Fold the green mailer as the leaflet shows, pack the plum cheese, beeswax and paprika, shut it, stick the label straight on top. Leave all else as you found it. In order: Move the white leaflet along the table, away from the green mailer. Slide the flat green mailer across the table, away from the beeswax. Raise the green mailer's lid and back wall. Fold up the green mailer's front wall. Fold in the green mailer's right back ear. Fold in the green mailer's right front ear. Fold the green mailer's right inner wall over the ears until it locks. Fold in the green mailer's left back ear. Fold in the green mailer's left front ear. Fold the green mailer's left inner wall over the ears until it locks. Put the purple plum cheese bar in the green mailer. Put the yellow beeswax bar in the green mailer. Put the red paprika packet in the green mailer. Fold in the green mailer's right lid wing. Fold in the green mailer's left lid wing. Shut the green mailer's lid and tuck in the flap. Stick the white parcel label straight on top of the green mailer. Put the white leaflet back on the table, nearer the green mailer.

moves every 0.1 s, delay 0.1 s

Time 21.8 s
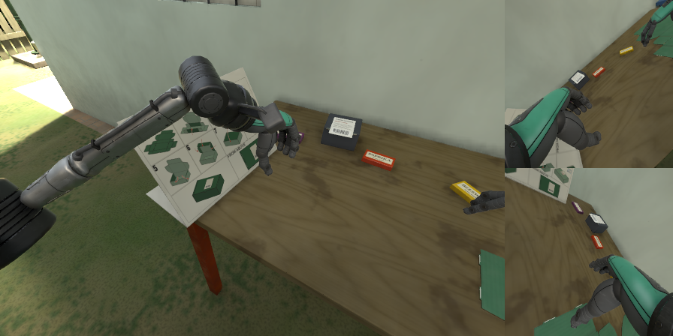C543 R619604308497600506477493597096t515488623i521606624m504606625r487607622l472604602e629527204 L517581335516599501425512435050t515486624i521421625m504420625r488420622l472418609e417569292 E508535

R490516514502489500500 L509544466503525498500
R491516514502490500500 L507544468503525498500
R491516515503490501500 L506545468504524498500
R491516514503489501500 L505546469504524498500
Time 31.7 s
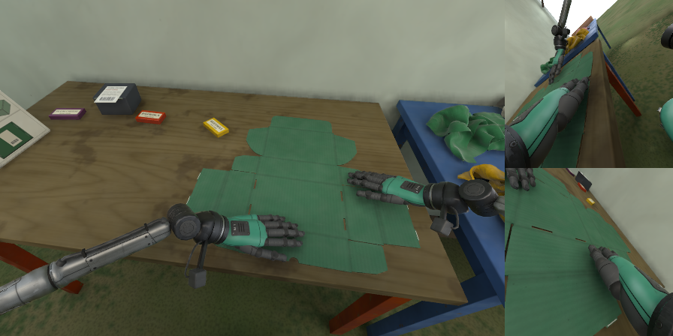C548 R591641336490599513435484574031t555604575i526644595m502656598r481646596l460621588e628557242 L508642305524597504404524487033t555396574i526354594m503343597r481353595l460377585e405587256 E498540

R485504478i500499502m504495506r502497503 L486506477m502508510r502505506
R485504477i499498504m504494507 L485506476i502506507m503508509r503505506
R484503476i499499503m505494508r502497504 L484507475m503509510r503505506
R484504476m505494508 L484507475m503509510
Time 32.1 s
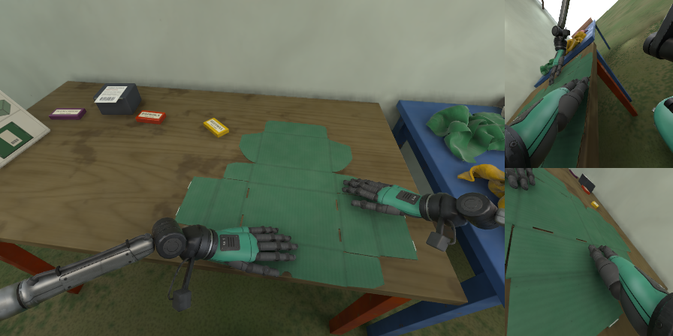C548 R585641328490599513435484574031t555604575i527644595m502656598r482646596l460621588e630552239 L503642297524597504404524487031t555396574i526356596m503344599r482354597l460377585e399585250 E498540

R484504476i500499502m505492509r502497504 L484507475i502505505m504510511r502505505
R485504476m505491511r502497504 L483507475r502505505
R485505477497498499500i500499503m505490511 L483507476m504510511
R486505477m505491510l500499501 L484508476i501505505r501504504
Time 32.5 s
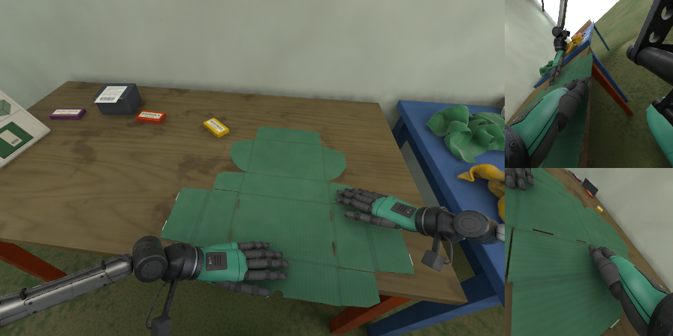C547 R578640320490599513435484574031t555604575i527644596m503656599r482645597l460621588e631547237 L498641288525597504404525487030t555396574i527357597m504345600r483355598l460377585e392580244 E498540

R487505477m505489511r502497503l500502497 L484508477
R488505478i500498502m505490510r502496504 L485508478
R489505480i499497503r501497503 L486507480m503510510
R489506481m505490510r501498501 L487506481i500503503
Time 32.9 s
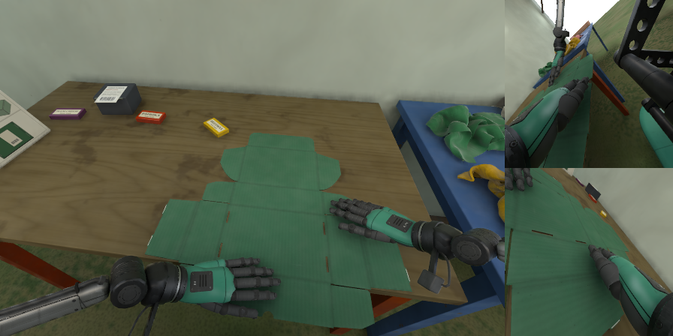C547 R573640312489598514435483574030t555604575i527643598m504654601r483644599l461620589e631544235 L492642279525597504404525487029t555396574i528359599m504345601r483355597l460377585e387575238 E498540

R490506483i499500500r501499501 L488506483
R491506485i500499500 L490507485i499502502m504511511
R494505489i500499500r501498502 L492507490
R496505493i500500501r500499502 Lm504512511
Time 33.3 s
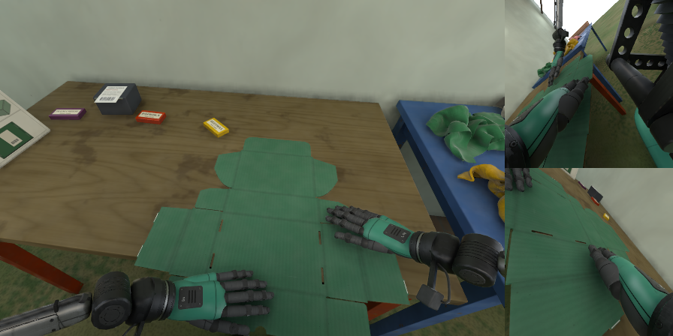C548 R569640306488598513434482573030t555604575i527643597m504654601r483644598l461621588e632543234 L489642273524597504404525487029t555396574i527359599m504346601r482355597l460377585e384571235 E498540

Ri500499502m505489511r500499501 Li500501501
Ri500500501
R498504495r500498502 L496506498m504512512
R501496497m505489511r500499501 L496503498i500500501m504513512r502505506
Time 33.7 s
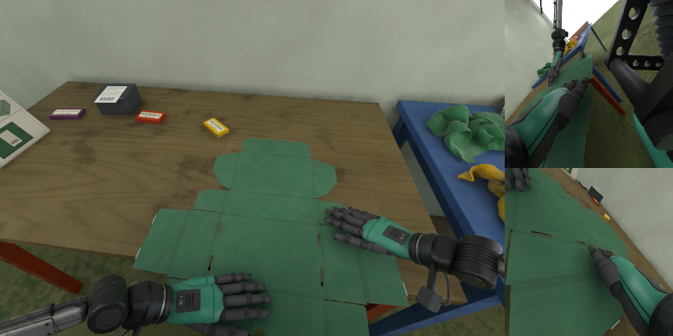C548 R568640306488598513434482573029t555604575i527643598m504654601r483644598l461621588e632542234 L488642272524597504404525487029t555396574i527359599m504346601r482355597l460377585e383570234 E498540

R505488501i500500499 L497501498
R510487507i500502497r499501499 L497500498i500499499m503513513r502505506
R514490512m501493506 Li500498498m502513512
R519493517499499500500i500503496m501494505 Li500498497m501512511
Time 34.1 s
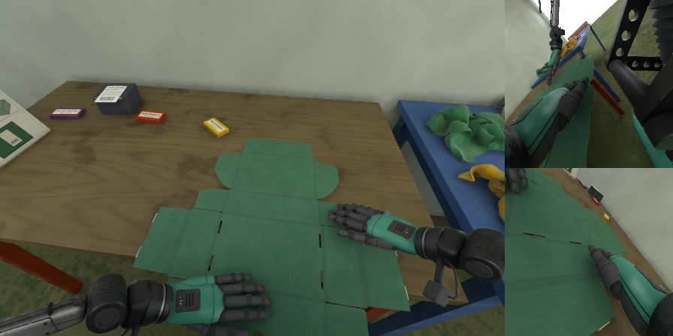C548 R571636307490599511434485574025t555604575i526642599m510646609r483644599l461621588e632539234 L488641272523597504404524487027t555396574i527359600m506349604r483357599l460377585e383570234 E498540

R523496521500499500500i500502497m500497503 Lm501509508r501504503
R524497524501500501500m497499501 Li500498498m500508508
R525498526502500501500i501502498m496502499 Li500498497m500507506r501502502
R525499530502500502500i501503496m495507494 Lm500506505r500501501
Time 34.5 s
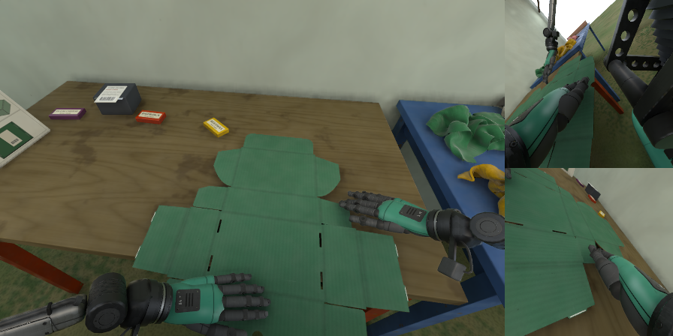C548 R580634315489599511434485573023t555604575i526642599m510642613r482645598l461621588e632540234 L488641272522597503403523488026t555396574i527358599m506352607r483359601l460377585e383570234 E498540

R523503533502499502500i500500499m496509492 L499502500500500502500m499502502
R519508534503498502500i500500499m497507493l500499501 L499503501502500501500m499501501r500499499
R512510530503498502500i500500499m499504495l499502497 L499505502505500500500m498500500r499497497
R506508523503498502500i500500499m500502497 L500509503509500500500m498499499r499497497
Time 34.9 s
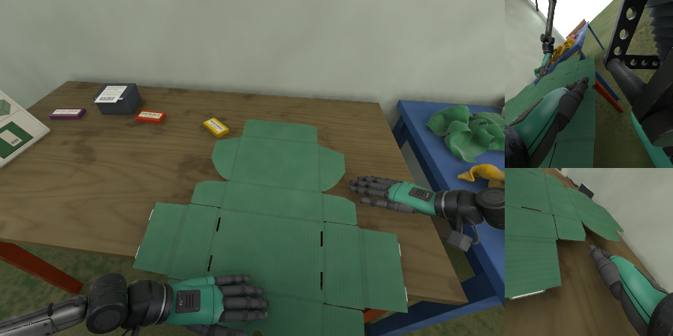C548 R589635329486598514433480571027t555604575i526641601m505651605r482645598l461620588e630549238 L487641272521598504403522488025t555396574i526359600m507354609r484359601l460377585e383570234 E498540

R500506515502497502500i500503496 L500512504512500499500m497498499r499497497
R497504510502495501500e495511509 L500512504513500499500m497499500
R493503508502493501500e495510510 L500509503511500499500m497499499
R488501510503492502500 L500506502507500500500m497497497
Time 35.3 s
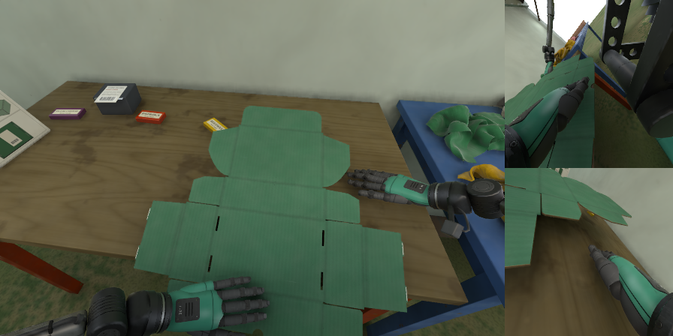C548 R590638336482597516430476567027t555604575i526640601m505653602r482645598l460621588e628557243 L487646274524595520404526492027t555396574i526359600m505350607r483355598l460377585e384571232 E498540

R480501511503489504500
R473500513503485504500 Lm499499499
R471501513503483505500 L500501501m499500499
R475501512504483505500 Lm499500500
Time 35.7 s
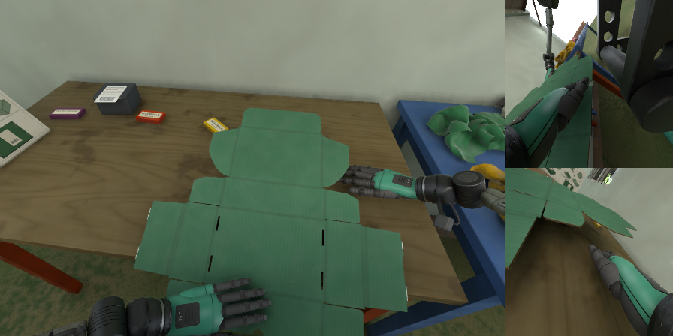C548 R582638341475595517421470553028t555604575i526640601m505653602r482645598l460621588e624564248 L487647274525593526404527494029t555396574i526359600m504346602r483354597l460377585e384572231 E498540

R479500511505483506500 Lm499499499
R481500511506483506500 Lm499501501r499501501
R483501510506484506500 Lm500501501
R485501510507484506500
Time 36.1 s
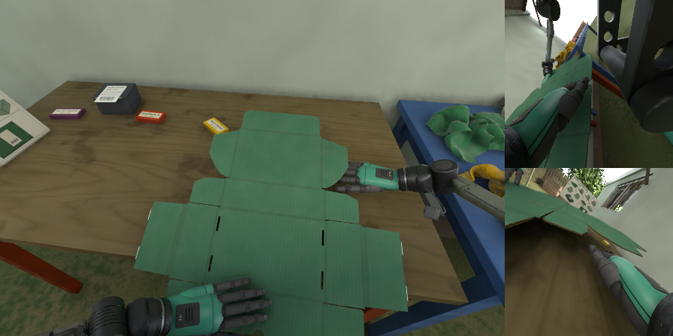C548 R571638346463591516413460529028t555604575i526640601m505653602r482645598l460621588e615573258 L488647274525593526404527494030t555396574i526359600m503345600r483354596l460377585e384572231 E498540

R488501509507485506500 Lm500502501r499502502
R491501507506486506500 L500499501498499501500m500502502
R495501505504490504500 L500493504493499502500m500504503r499503503
L500484507486500503500m500503503
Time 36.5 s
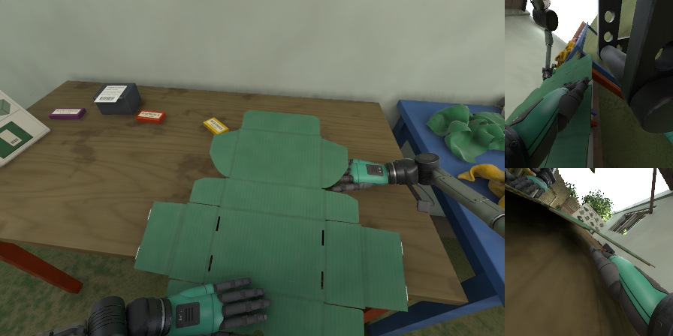C548 R566638350451586515414450505028t555604575i526640601m505653602r482645598l460621588e603578270 L488646274524594525404527494029t555396574i526359600m504345600r483354596l460377585e384572230 E498540

L501479508483500503500m499503503
R500500500 L503479507485498502500m499500501r499502502e501496516
L509483507490493501500r500499499
L519489508495487501500m501499499
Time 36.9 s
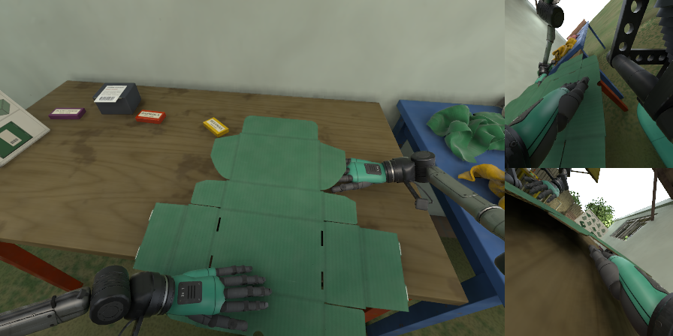C548 R565639350449585514414449501028t555604575i526640601m505653602r482645598l460621588e601577272 L488639276521598506403522488028t555396574i526359600m504348603r482357599l460377585e384570236 E498540

L527494508499481500500
L531495508500478500500
L531496509501478500500m500499500
L531496510501478500500
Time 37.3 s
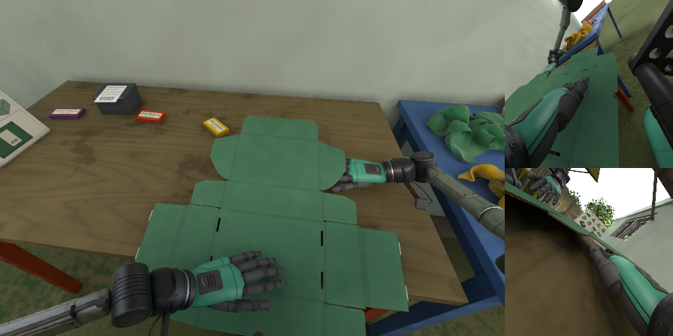C548 R565639350449585514414449501028t555604575i526640601m505653602r482645598l460621588e601578272 L498636280519598507409520464028t555396574i526359600m505347602r482356598l460377585e390581235 E498540

Rm499501500 L525498508501481500500
L516500505501488500500m500500499
L507505502501495500500m500501500
R500500500m500499501l500502497 L502511500m500500499
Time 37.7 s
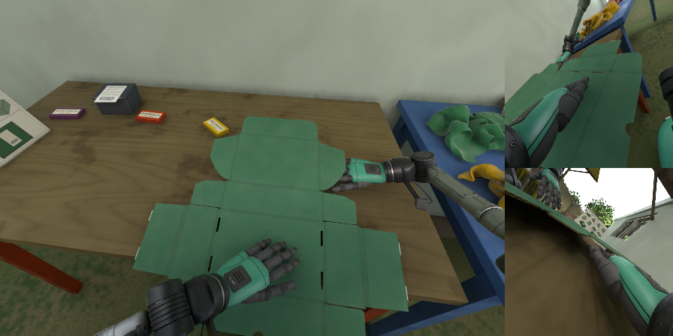C548 R565639350449585514414449501028t555604575i526640601m504654602r482645598l460621588e601577272 L508635283517598512421520442029t555396574i526359600m504346602r482356598l460377585e403595229 E498540

Rm500498502 L500518499
L500525499m500501502r501500500
Rm500500499 L500524498m500501502r501501502
R500499500500500501500m500502498 L499517498498500502500
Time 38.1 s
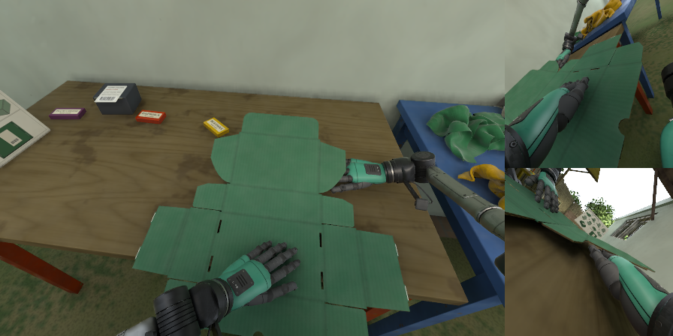C548 R565639350450585514414449501027t555604575i526640601m504651605r482645598l461620588e601578272 L509641284518597514423523441031t555396574i526356597m504343598r481353595l460377585e405596227 E498540

Rm501503496 Li501501501m501504505r502503504
Rm501503496 Lm501505506r502503504
Rt500501499 Li502503503m501506507r502504505
Rm500503496 Li502503502m501507508r502505506
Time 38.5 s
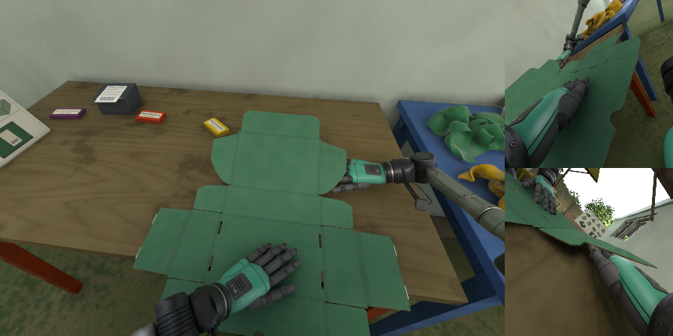C548 R565639350449585514414449501027t556604575i526640601m505652604r482645598l461620588e601578272 L509643284521596516423527441033t555396574i526354594m504342596r481351593l460377585e404596226 E498540

R499497502505498501500 Li502503503m501507509r503505506
R495492505513495501500t499500500 Li502503502r503506507
R492488506518493502500t501500500m499502498e503498499 Li502503502m501508509r503507508
R492486506520491502500t500500501 Li502503501m501510511r503508508
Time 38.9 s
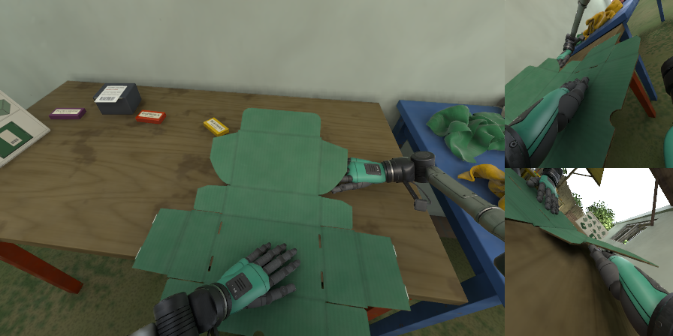C548 R564637351448583520415448494028t556604574i526640601m504653601r482645598l461620588e601578272 L509643284521596516424527441033t555396574i527354594m504343597r482353594l460377585e404596225 E498540

R492485504519489500500 Li502502501m501510512r503508509
R491485502518488499500t499500500 Li502501499m501509511
R490485501517487498500t497501500m502501498 Li501504502m501511512r502507508
R487486499516485497500t496502500m502501498 Li500505504m501513513r502508509
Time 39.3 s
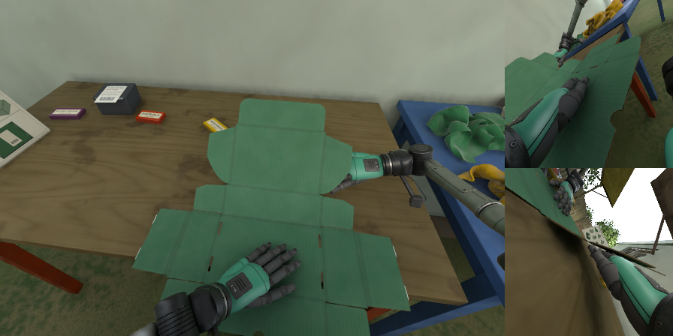C548 R560631354443575534418453467029t557603575i526640601m503654602r482645598l461621588e601577273 L509643284521596517424527441032t555396574i528355593m505343598r482353595l460377585e404596225 E498540

R484487496515484496500 Li500502503m501513514r502509510
R483488494512483495500t499500500m502502498 Lm501513514
R484489491510484494500t499500500m503501499 Li499501503m501513514r502509509
R485491488508486493500t502499500m503502498 Li499502503m501514514
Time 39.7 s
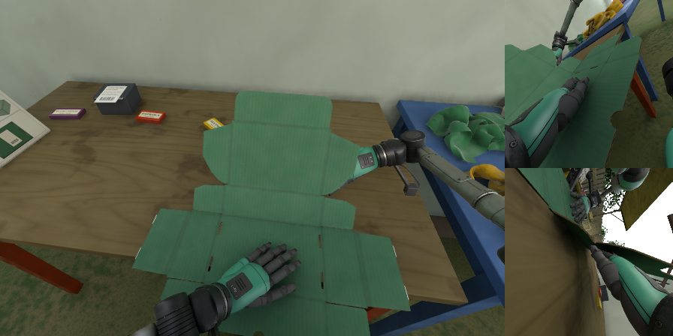C548 R554625353439571536426467441026t553605574i526640601m503652603r482645598l461621588e601575274 L509642285521596517424527441031t555396574i528356594m504344599r482354596l460377585e404596225 E498540

R489493484506488493500t503499500e510493496 Lr503509509
R491494482504490493500m503505494e512492495 Li499502503m501514514
R494496482502492493500m503505495 Li499500501m501515514r503509509
R495498481500494492500i501503496m504505495 Li499501501m501515515
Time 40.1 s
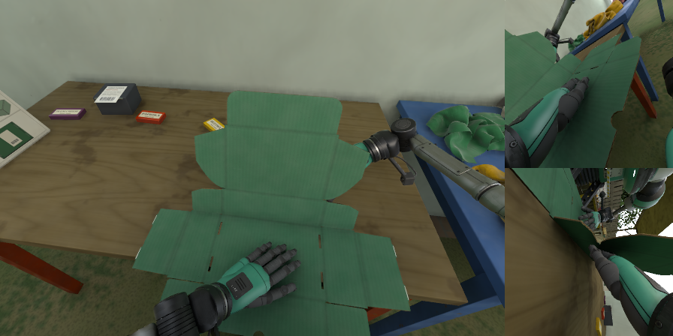C548 R549622347441574532436481426027t555604574i526640601m503651604r482645598l461621588e604572273 L509642285521596517424527442031t555396574i528356595m504345600r482355597l460377585e404596225 E498540

R496501481499495492500m504504495 Li499503503
R497503481498496493500m505504494 Lm501516515
R498505482498496494500m504504494 Li499502502
R499508483498497494500i502504495m504501498 Lm501516516
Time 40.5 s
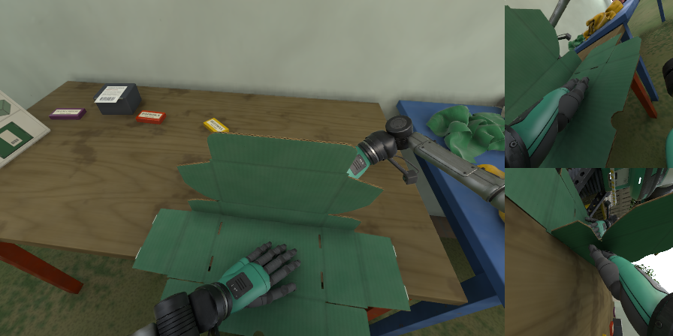C548 R547622339447580527439486422029t556604574i525640601m504655600r482645598l461621588e608571270 L509642285521596517424527442031t555396574i527356596m504345600r482355597l460377585e404596226 E498540

R499511483498497494500i503504494m503501498 Li499501502m501516516
R498514482497497493500i505504494m501499502l500499501 Lm501517516
R499513486498497494500i505504493m499498504l499502497 Li499502503m501516516r503508509
R500507493i506504493m497497505 Li499503504
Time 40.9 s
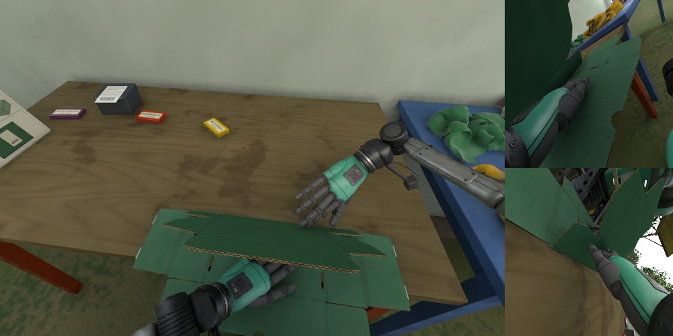C547 R546626332454586522441489420030t556604574i523641600m508657597r482645598l461620588e610571268 L509642285521596517424527442031t555396574i527356596m504345600r482355597l460377585e404596226 E498540

Ri507504492 Lm501517516
Ri507504492m498498502 Lm501515515
Ri508504492 Lm501515514r503507507
Ri508503494 Li499502502r503507507
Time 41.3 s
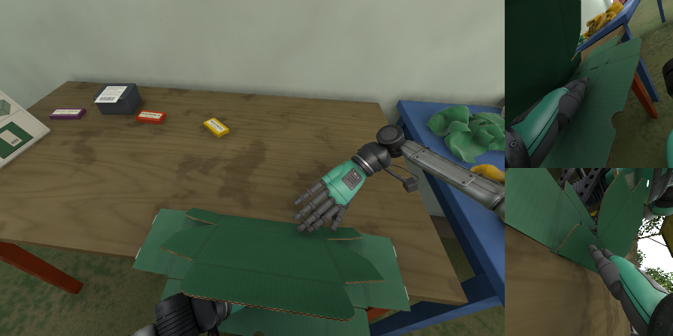C548 R546627330455587520442489419029t556604574i521642597m505654602r482645598l460621588e610571268 L509642285522596517424528442030t555396574i527357597m504346601r482356598l460377585e404596225 E498540

Ri509504494l500502497
Ri509504495 Lm501517515
Ri510503497
Ri510503498 Lm501518515r503507507
Ri511502498
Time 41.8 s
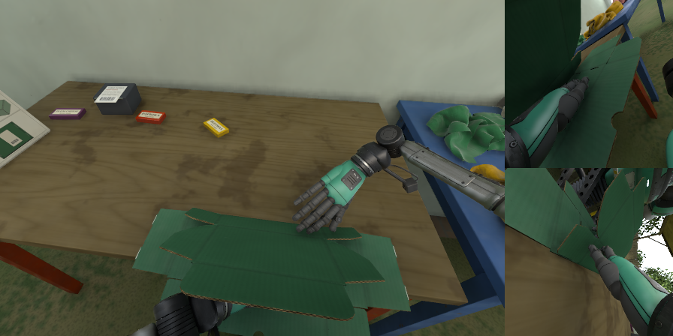C548 R546628330455587520442489420029t556604574i523643594m504654602r482645598l461620588e610571268 L509642285522596517424528442030t555396574i527357597m504346601r482356598l460377585e404596225 E498540

Ri511502498 Lm501518516
Ri512501499 Lm501517515
Ri513501499 Lr503506506
Ri513501499 Lm501517516
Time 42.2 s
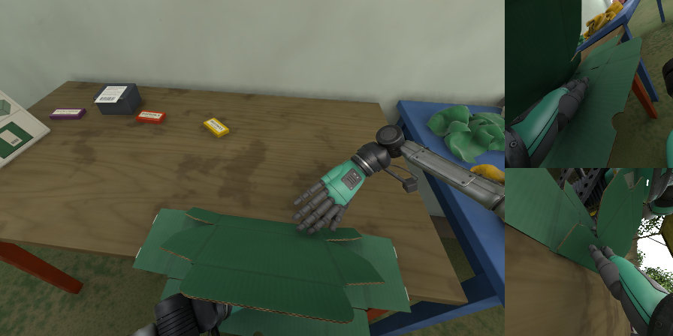C548 R546627330455587520442489420030t556604574i525644594m504654602r482645598l461620588e610571268 L510642285522596517424528442030t555396574i527357597m505347601r483356598l460377585e404596225 E498540

Ri512501499
Ri512500499
Ri512500500 Lm501518517
Lr502506506
hold
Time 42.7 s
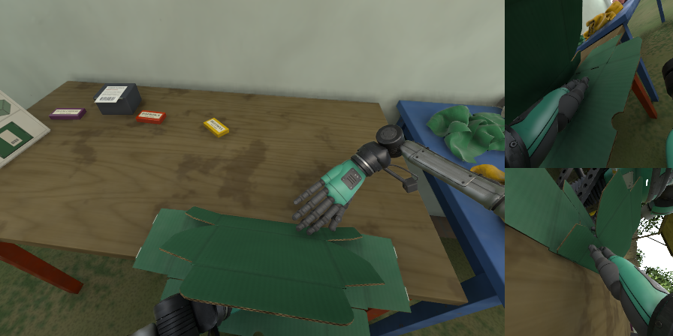C548 R546627330455587520441488420030t556604574i526644596m504654602r482645598l461620588e610571268 L510642285522596517424528442030t555396574i527357597m505346601r483356598l460377585e404596225 E498540

Lm500519517r502505505
hold
Ri512500498
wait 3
Lm500520517
Lr502504505
hold
Ri512500499
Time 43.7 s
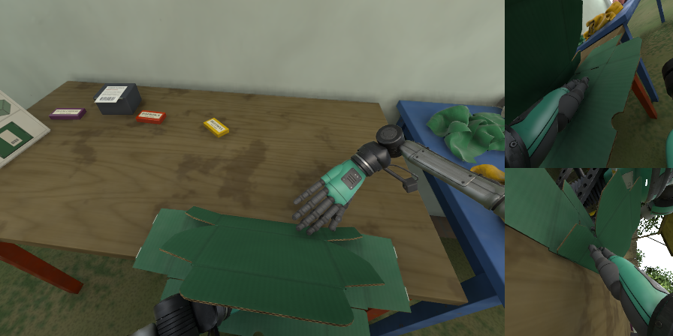C548 R546627330455587520441488420030t556604574i527644596m504654602r482645598l461621588e610571268 L510642285522596517423528442030t555396574i527357597m504346601r482355598l460377585e404596225 E498540

Lr502504504
hold
Ri512501497 Lm501520518r502503503
Lr502504504
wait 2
Ri512500498
Lm500521518r502503504
Ri512500499
hold
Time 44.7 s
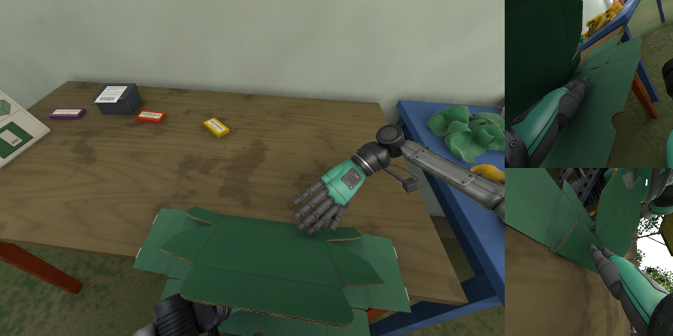C548 R546627330455587520441488420030t556604574i527644596m504654602r482645598l461621588e610571268 L510642285522596517424528442030t555396574i527357597m504346601r482355598l460377585e404596225 E498540

Lr502503503
Li499502502r502504504
Ri511500498 Lr502503503
hold
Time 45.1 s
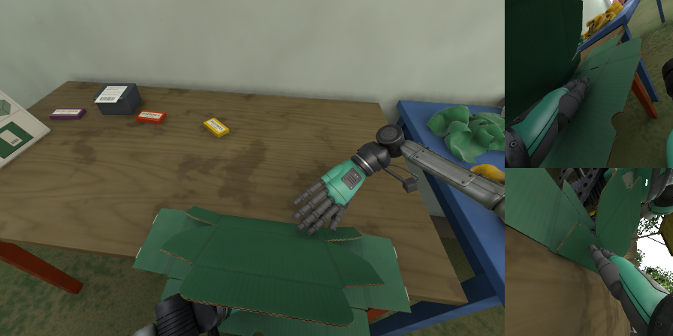C548 R546627330455587520441488420030t556604574i527644597m504654602r482645598l461621588e610571268 L510642285522596517424528442030t555396574i527357597m504346601r482356598l460377585e404596225 E498540

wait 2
Lm501522518r502503503
Ri511501496
hold
Lm500522519
Ri510501496 Lr501502502
Ri510501495 Li500502502
Ri510502494
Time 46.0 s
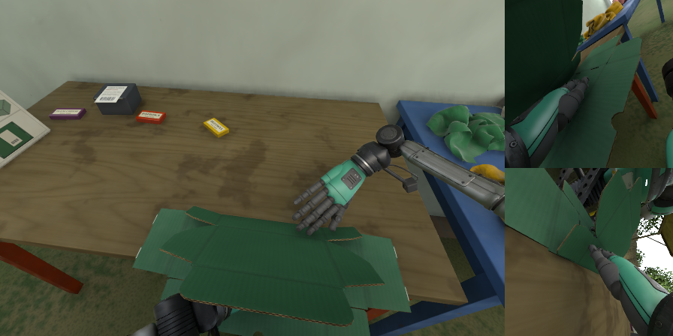C548 R546627330455587520441488420030t556604574i527643597m504654602r482645598l461621588e610571268 L510642285522596517423528442030t555396574i526357597m504346601r482355597l460377585e404596226 E498540

Ri510503493 Lm501522519r502503503
Ri510503493
Ri510501497 Li500502503r502503504
Lm501523520r502502503
Ri509500500 Lr501503504
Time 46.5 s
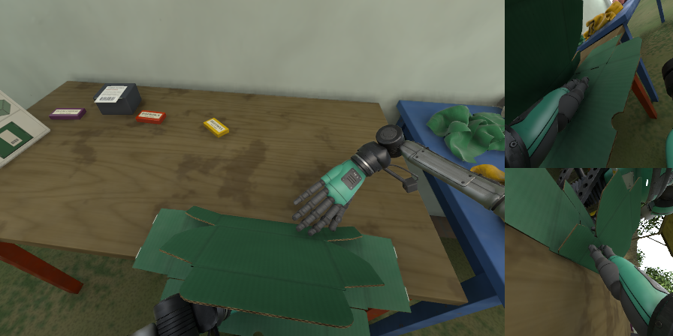C548 R546627330455587520441488420030t556604574i528645592m504654602r482645598l461621588e610571268 L510642285522596517423528442030t555396574i527356597m504346601r483355597l460377585e404596225 E498540

Ri509500500 Lr501503503
Ri509500500 Li499502502
Ri509499500l500499501
Ri508499501l499502497
hold
Ri508499501 Lr501502502
Ri508499501
R501500503502500501500i508499501
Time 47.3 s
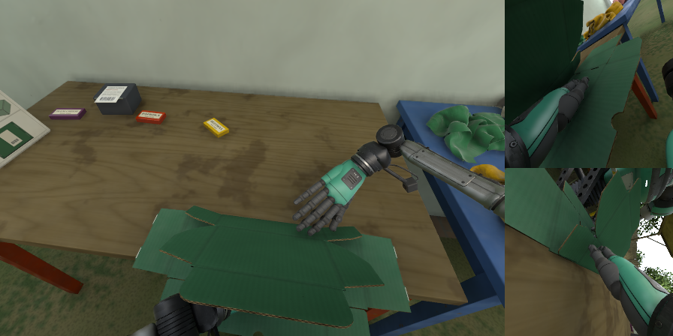C548 R546627330455587520442488420030t556604574i528645595m504654602r482645598l460620588e610571268 L510642285522596517424528442030t555396574i527357597m504346602r482356598l460377585e404596225 E498540

R503494509503501503500i508499502l500502497 Lr501502503
R504490515504502505500i506499501 Lm500524520
R503490518504502506500i504498502
R503493518503502506500i502499500 Lm501524520
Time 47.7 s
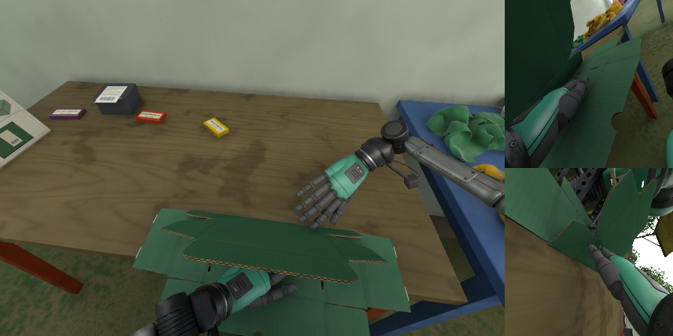C547 R546624334450584523441487420030t556604574i534644596m504654602r482645598l461620588e609571269 L509642285522596517424528442030t555396574i526357597m504346602r482355598l460377585e404596226 E498540

R502495518503503506500i501499501 Lr502502502
R502497517503503506500i499499501 Li500502502
R503499516502504506500i498499501e495500505
R504500516501504505500i494500501e495499506
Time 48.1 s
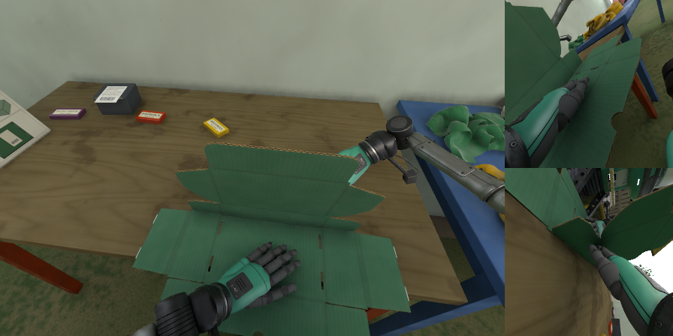C547 R547622342444578528439485422029t556604574i535642597m504654602r482645598l461620588e607572271 L510642285522596517424528442030t555396574i526357597m504346602r483355598l460377585e404596226 E498540

R506501516500505502500i493501500
R508501515498506499500i494501499 Li500501502
R510500514497507497500
R517499510497508495500 Lm501525520
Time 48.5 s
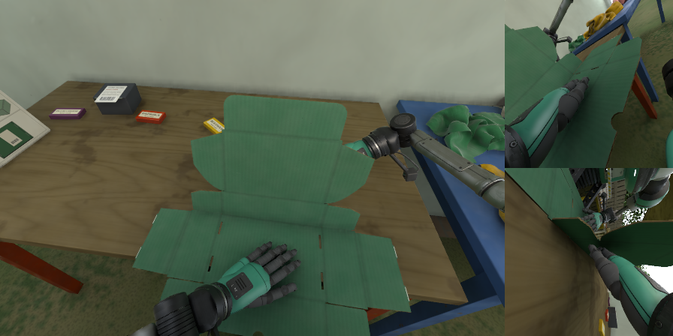C548 R550622348445577531434482427029t556604574i527643597m504654602r482645598l461620588e604571274 L510642285522596517424528442030t555396574i527356597m504346602r483355598l460377585e404596226 E498540

R527498506497510493500 L497510498i500503503
R538496501498511492500 L498506498i500504504
R545496496499512491500 L497503497i500503502m501524519r501501501
R548495493499514490500 L497499497i500501500m501523518
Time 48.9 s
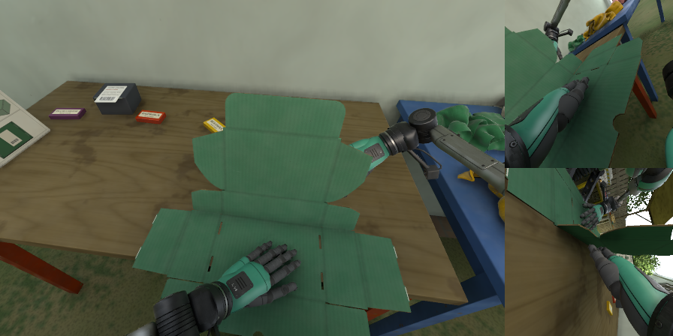C548 R563621350458583536422487439030t556604574i527643596m504654602r482645598l461620588e608568271 L510641284521596517423527442028t555396574i527358599m504348604r484357599l460377585e404596226 E498540

R548496489499514490500e528481473 L497495498i500499498r499499499
R546496486498515491500 L496492498i500497497m501519515r499498498
R544498483496516492500 L495489499497502504500m500516512
R541500480495517492500 L490486502497505505500m500514510
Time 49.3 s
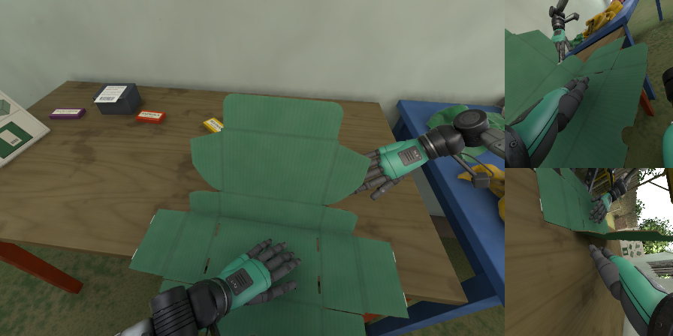C548 R584619345479589540410498458030t556604574i527643596m504654602r482645598l461620588e620561260 L509637284518597514423523441023t555396574i527357597m506359613r483355598l460377585e404596227 E498540

R538500478495518492500 L482483505496509505500m499511507r499500500
R535500475494519493500 L475481508496513506500m499504502
R532500473494519494500 L471479509496517506500m499489493
R524501477495515496500 L468479510496519507500m500483488
